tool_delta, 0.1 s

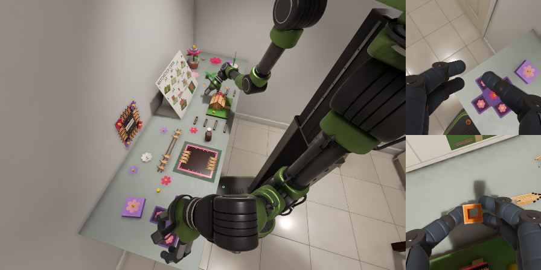R 70 878 1081, -43 87 24, 48 -1 88, 14, tips 0 -16 145, 12 14 147, -12 15 147. L -65 514 60, -42 85 -31, -59 0 81, 20, tips 0 19 145, 12 -18 147, -12 -18 147. Base. Camera 935, 4 79 61, 100 -5 0

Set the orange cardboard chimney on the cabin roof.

R516500467498500504486t500506498i500495498m500496499 L500500500500500500501t500500500i500500500m500500500 B500500500
